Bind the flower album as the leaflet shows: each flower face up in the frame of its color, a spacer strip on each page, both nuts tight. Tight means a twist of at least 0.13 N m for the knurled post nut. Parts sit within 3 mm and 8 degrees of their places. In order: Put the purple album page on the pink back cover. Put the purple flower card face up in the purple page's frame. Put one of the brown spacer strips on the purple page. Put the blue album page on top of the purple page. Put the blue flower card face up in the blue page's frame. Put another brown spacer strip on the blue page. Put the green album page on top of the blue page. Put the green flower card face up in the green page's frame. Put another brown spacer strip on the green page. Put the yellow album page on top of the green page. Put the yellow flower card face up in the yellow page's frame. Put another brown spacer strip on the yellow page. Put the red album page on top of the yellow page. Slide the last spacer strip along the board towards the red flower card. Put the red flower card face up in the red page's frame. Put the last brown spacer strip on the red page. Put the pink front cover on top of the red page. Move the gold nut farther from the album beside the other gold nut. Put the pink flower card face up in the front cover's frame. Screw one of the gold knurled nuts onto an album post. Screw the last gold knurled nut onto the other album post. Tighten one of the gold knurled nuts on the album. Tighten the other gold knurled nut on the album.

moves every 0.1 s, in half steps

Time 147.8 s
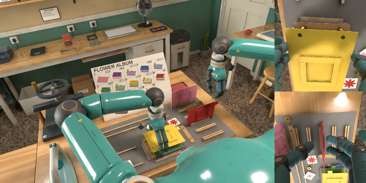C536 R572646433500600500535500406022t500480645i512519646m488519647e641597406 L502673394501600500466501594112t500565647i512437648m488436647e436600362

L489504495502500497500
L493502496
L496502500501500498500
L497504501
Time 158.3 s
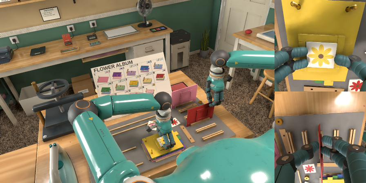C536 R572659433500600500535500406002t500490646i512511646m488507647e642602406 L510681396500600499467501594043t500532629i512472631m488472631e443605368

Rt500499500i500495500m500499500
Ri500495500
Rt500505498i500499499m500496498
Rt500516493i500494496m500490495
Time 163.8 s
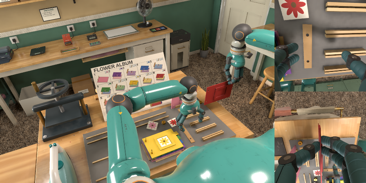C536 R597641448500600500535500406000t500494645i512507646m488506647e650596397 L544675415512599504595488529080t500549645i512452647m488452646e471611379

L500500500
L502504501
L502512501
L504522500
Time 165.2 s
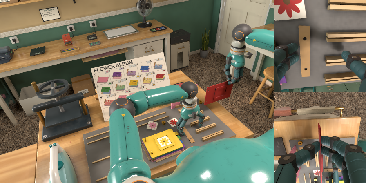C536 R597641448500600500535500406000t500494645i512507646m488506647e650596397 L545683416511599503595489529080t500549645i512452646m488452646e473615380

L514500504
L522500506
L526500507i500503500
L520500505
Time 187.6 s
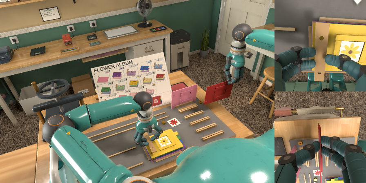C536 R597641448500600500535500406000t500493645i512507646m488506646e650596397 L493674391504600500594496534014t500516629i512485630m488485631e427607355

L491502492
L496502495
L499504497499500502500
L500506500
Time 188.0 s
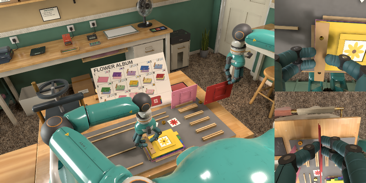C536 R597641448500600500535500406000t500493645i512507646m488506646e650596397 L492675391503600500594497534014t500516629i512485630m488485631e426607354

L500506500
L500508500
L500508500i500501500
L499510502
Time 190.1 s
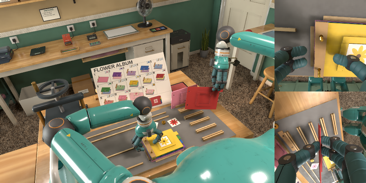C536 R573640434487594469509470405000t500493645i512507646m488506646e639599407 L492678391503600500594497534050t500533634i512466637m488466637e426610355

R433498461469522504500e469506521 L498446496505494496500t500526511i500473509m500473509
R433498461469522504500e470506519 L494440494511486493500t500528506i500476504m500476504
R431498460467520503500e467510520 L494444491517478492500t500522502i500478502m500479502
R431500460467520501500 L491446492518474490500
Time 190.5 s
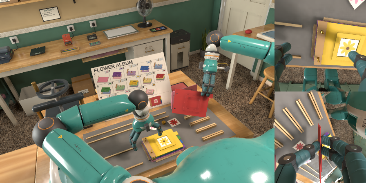C536 R558639425479584451495449414000t500493645i512507646m488506646e632601412 L491667390507599508590490543114t500567647i512435647m488435647e422603349

R431498460467520501500 L489446491520474487500t500509499i500491499m500491499
R433498461467520501500 L487446490521474485500
R434498459468518499500 L489446491519472484500
R434500459466516498500 L491446492518474483500e476474443
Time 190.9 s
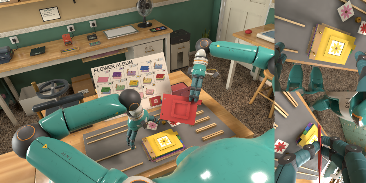C536 R543638416471571436483430431000t500493645i512507646m488505646e625604416 L489655388514596525578473557126t500575646i512427647m488427647e416598337

R436500463466514498500 L493450493519474481500m500499500
R450500471475512499500 L506454501519474481500
R466498479484508499500 L520460513517476480500
R485500491491504499500 L534464525516476477500
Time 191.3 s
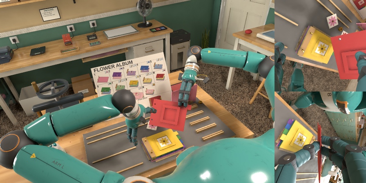C536 R532638409467558426476419447000t500493645i512507646m488505646e619608418 L490645389521589541561455566126t500576645i512426646m488426646e413595329

L543468533517476475500
R500500500 L546472536517478475500
L545474534516480477500
L535480526513484482500
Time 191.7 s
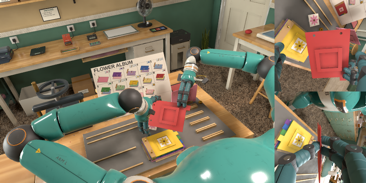C536 R532638408466557425476418448000t500493645i512507646m488505646e618609418 L499639396527580554542440568126t500576645i512426646m488426646e415596335

L525486517507488488500e511498521
L512492507504494493500e506496509
Le503494499
L500500500
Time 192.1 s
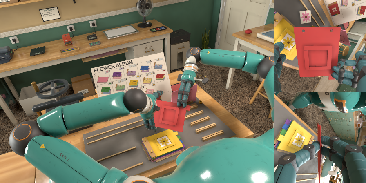C536 R532638408466557425476418448000t500493645i512507646m488505646e618609418 L503636399528575560532434567126t500576645i512426646m488426646e417595338

hold
hold
hold
L502514508497500498500
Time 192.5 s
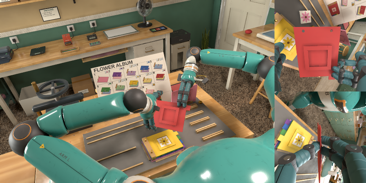C536 R532638408466557425476418448000t500493645i512507646m488505646e618609418 L503636399528575560532433567126t500576645i512426646m488426646e417595338

L506526518491500495500
L510538525488500493500
L514542527490500494500
L513536525493500496500
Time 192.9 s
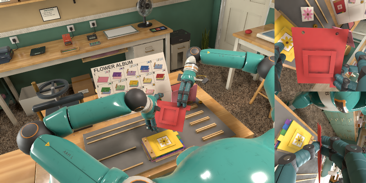C536 R532638408466557425476418448000t500493645i512507646m488505646e618609418 L505643404532577555530437572126t500576645i512426646m488426646e418600342

L512528519
L509518512
L505514508
hold
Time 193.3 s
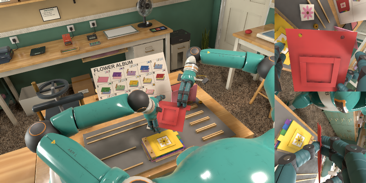C536 R532638408466557425476418448000t500493645i512507646m488505646e618609418 L507648407532578554529438573126t500576645i512426646m488426646e420603346

L501502503
hold
L500500500
Lt500495500i500505500m500505500
Lt500487500i500512500m500512500
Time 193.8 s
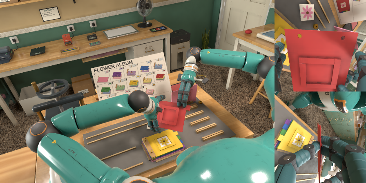C536 R532638408466557425476418448000t500493645i512507646m488505646e618609418 L507648407532578554529438573126t500575646i512426646m488426647e420604346

Li500512500m500512500
Lt500490500i500510500m500510500
Lt500499500i500500501m500499500
Lt500500502i500502501m500501501
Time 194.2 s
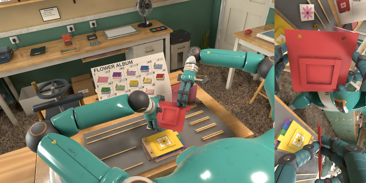C536 R532638408466557425476418448000t500493645i512507646m488505646e618609418 L507648407532578554529438573112t500566645i512437646m488437646e420604346

Lt500496503i500505502m500504502
Lt500493503i500507502m500507502
Li500506501
Lt500491501i500507501m500507501
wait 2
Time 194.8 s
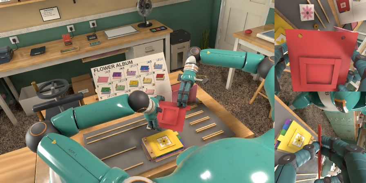C536 R532638408466557425476418448000t500493645i512507646m488505646e618609418 L507648407532578554529438573111t500566646i512438647m488438647e420604346

Li500507501
Rt500516492i500487494m500484491
Rt500505497i500496498m500494497
Rt500499500i500501500m500501500
Rt500498500i500502500m500502500
Rt500497500i500503500m500503500
Rt500496500i500504500m500504500
Rt500488499i500512500m500513500
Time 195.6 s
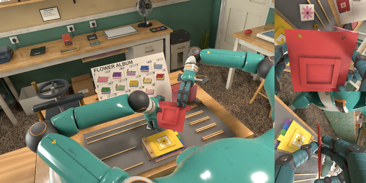C536 R532638408466557425476418448005t500488646i512511646m488509646e618609418 L507648407532578554529438573111t500566646i512438647m488438647e420604346

Rt500481500i500520501m500520500
Rt500476500i500523501m500522500
Rt500474500i500527500m500526500
Rt500473500i500529500m500529500
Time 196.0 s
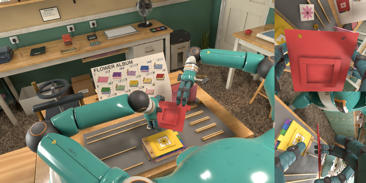C536 R532638408466557425476418448060t500460646i512538647m488536647e618609418 L507648407532578554529438573111t500566646i512438647m488438647e420604346

Rt500473500i500530500m500530500
Rt500475500i500522500m500524500
Rt500484499i500515499m500517499
hold
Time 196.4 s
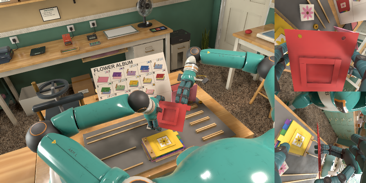C536 R532638408466557425476418448116t500432646i512565647m488565647e618609418 L507648407532578554529438573111t500566646i512438647m488438647e420604346

hold
Rm500502500
hold
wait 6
R501498503
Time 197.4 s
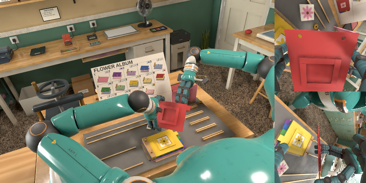C536 R532638408466557425476418448120t500431645i512567647m488568647e618609418 L507648407532578554529438573111t500566646i512438647m488438647e420604346

R504492509
R508488517502500501500
R514488527504496500500 L499506497493496500500
R518492535509492501500 L500514493487490499500
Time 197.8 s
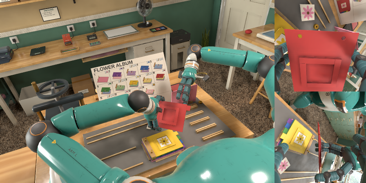C536 R533636411466558426476418447120t500431645i512567647m488568647e618608418 L507648407532578554529438573111t500566646i512438647m488438647e420604346

R518508535517484503500 L497522489479484499500
R517524529525478506500 L494528487472478499500
R515532526527476505500 L495530485471474501500
R517534527527474505500 L498530485470474503500
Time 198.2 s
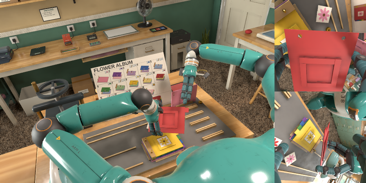C536 R537639418473567430486426434120t500431645i512567647m488568647e615607419 L506654404526586544518451586111t500566646i512438647m488438647e423604350

R517536527527474505500 L498530485470474503500
R518536525528474503500 L495532485472474504500
R516534524528476503500 L495532485474472505500e521496523
R516532524527474505500 L497532486472472507500
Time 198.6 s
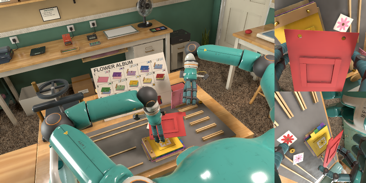C536 R541648425484580443505443418120t500431645i512567647m488568647e614607419 L505662400515595527498473596111t500566646i512438647m488438647e427604355

R517526527526474504500 L497530486474472508500
R517520527523472500500 L497530486474472508500
R515512526523470498500 L495532485476472509500
R516508524521468496500 L495532485477472511500
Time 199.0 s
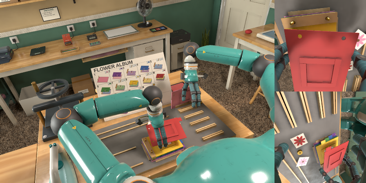C536 R545653431494589455524458413120t500431645i512567647m488568647e613607419 L504668397506599510478491597111t500566646i512438647m488438647e433605361

R518506525521468496500 L496524488480476509500
R518506525521468496500 L499516490487484506500
R516506524519468495500 L500510496493492503500
R516508524519468495500
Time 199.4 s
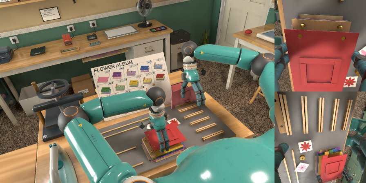C536 R549654436504594467542468415120t500431645i512567647m488568647e612605420 L503672394500600500467500594111t500566646i512438647m488438647e436607364

R516512524519470495500
R514520523518474497500
R509544515513482498500
R506568509507490497500
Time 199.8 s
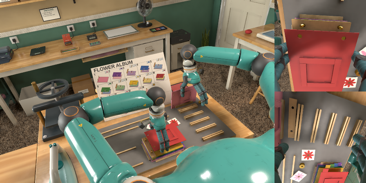C536 R552659441512598482559478422120t500431645i512567647m488568647e613606419 L503672394500600500466500594111t500566646i512438647m488438647e436607364

R502568504
R500550500
R500526500502500501500
hold
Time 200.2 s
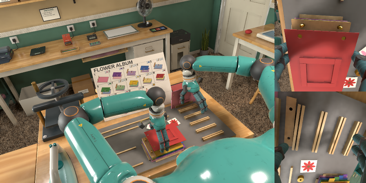C536 R552670442513598483560479423120t500431645i512567647m488568647e613611420 L503672395500600500466500594111t500566646i512438647m488438647e436607364

R500500500
hold
L498500499
L493502496501500498500
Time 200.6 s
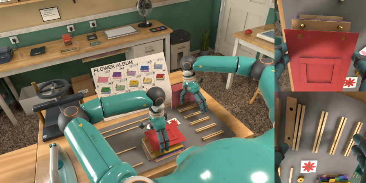C536 R552670442513598484560479423120t500431645i512567647m488568647e613611420 L503672394500600500466500594111t500566646i512438647m488438647e436607363

L488506493504500498500
L485506493505500496500
L487504494
L490504496502500497500
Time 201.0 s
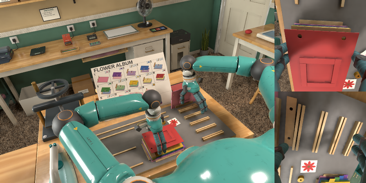C536 R552670442513598484560479423120t500431645i512567647m488568647e613611420 L500673393502600502466498594111t500566646i512438647m488438647e432607360

hold
L498504499
L500504500
L500506500
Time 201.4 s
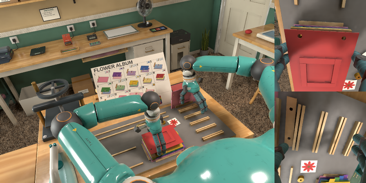C536 R552670442513598484560479423120t500431645i512567647m488568647e613611420 L500674393503600503466498594111t500566646i512438647m488438647e431608360

L500508500
L500508500
L500510500
L500512500
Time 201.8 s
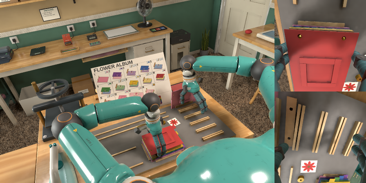C536 R552670442513598484560479423120t500431645i512567647m488568647e613611420 L500676393503600503466498594111t500566646i512438647m488438647e431609360

L500514500
L500514500
L500514500
hold
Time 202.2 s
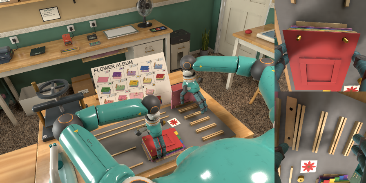C536 R552670442513598484560479423120t500431645i512567647m488568647e613611420 L500679393503600503466499594111t500566646i512438647m488438647e431611360

hold
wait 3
L502504501
L501504503
hold
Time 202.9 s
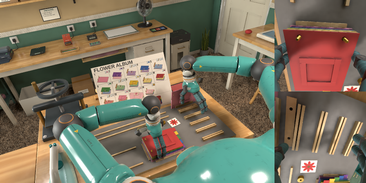C536 R552670441513598484560479423120t500431645i512567647m488568647e613611420 L500679393503600503466498594111t500566646i512438647m488437647e431611360

L499502502
L497500501
hold
L498502499
L499502497
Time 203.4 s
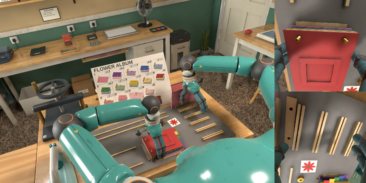C536 R553670442513598484560479423120t500431645i512567647m488568647e613611420 L500679393503600503466498594111t500566646i512437647m488437647e431611360

hold
L501502498
L503502499
L502500501
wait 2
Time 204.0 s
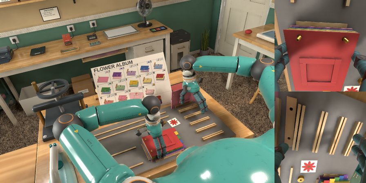C536 R552670442513598484560479423120t500431645i512567647m488568647e613611420 L500679393503600503466498594111t500566646i512438647m488438647e431611360

L499502502
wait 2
Lt500494502i500505501m500505501
Lt500498500i500502500m500502500
Lt500501500i500499500m500499500
Lt500502500i500498500m500498500
L500500500t500503500i500497500m500497500
Lt500504500i500496500m500496500
Lt500506500i500492500m500493500
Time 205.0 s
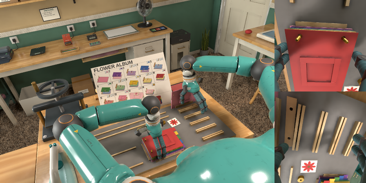C536 R552670442513598484560479423120t500431645i512567647m488568647e613611420 L500679393503600503466498594119t500570646i512434646m488433647e431611360

Lm500494500
hold
hold
R500502500 L500498500
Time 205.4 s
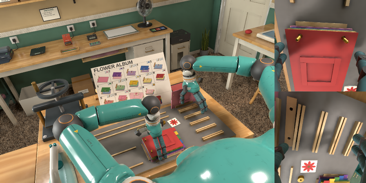C536 R552670442513598484560479423120t500431645i512567647m488568647e613611420 L500679393503600503466498594126t500575646i512427646m488427647e431611360

R500510500 L500482500
R502522501 L500464500
R501532503 L500456500
R501536503 L500460500
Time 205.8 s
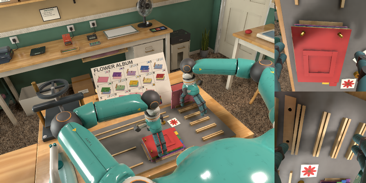C536 R553676442513598484560479423120t500431645i512567647m488568647e613613420 L500672393503600503466498594126t500575646i512427646m488427647e431608360

R501526503 L500474500
R502514501
R500506500
hold
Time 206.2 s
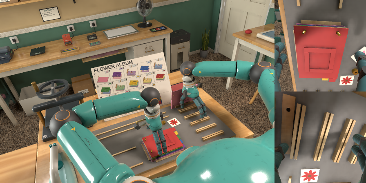C536 R553678442513598484560479423120t500431645i512567647m488568647e613615420 L500670393503600503466498594126t500575646i512427646m488427647e431606359

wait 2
R500502500
R502508501
R502512501
R500510500
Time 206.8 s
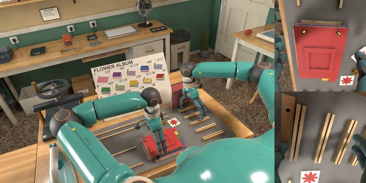C536 R553680442513598484560479423120t500431645i512567647m488568647e613616420 L500670393503600503466498594126t500575646i512427646m488427647e431606359

R497506498
R490504496
R477504491498498499500
R464504485
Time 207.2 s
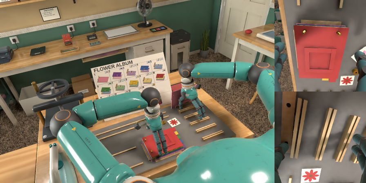C536 R550680441513598485561480423120t500431645i512567647m488568647e611616420 L500670393503600503466498594126t500575646i512427646m488427647e431606359

R453502481
R445502478t500500501
R442502476
R443500479
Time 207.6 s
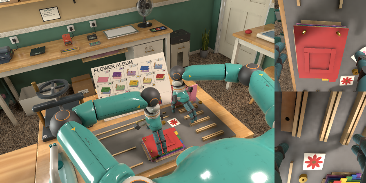C536 R538680437514598484561479423120t500431646i512567647m488568647e603617422 L500670393503600503466498594126t500575646i512427646m488427647e431606359

R447500479
R455502482
R466504486
R477504491
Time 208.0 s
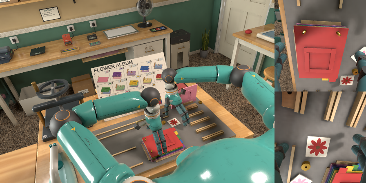C536 R530681433514598484561479423120t500431646i512567647m488568647e594618422 L500670393503600503466498594126t500575646i512427646m488427647e431606359

R487502494t500500499
hold
hold
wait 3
R503492502
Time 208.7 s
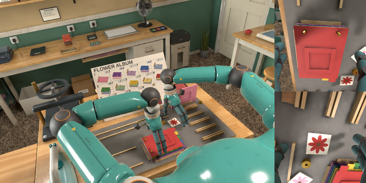C536 R529681433514598484561479423120t500431645i512567647m488568647e593618422 L500670393503600503466498594126t500575646i512427646m488427647e431606359

R513484506
R536478515500502500500
R561478523500504500500
R583482532499506502500
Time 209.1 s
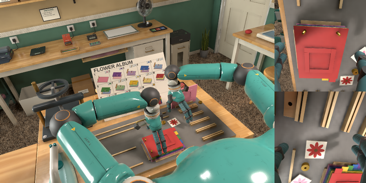C536 R536677436513598484560479422120t500431645i512567647m488568647e599616422 L500670393503600503466498594126t500575646i512427646m488427647e431606359

R596490538499508502500
R602498540500508500500
R602502540500506500500
R600504540498506499500
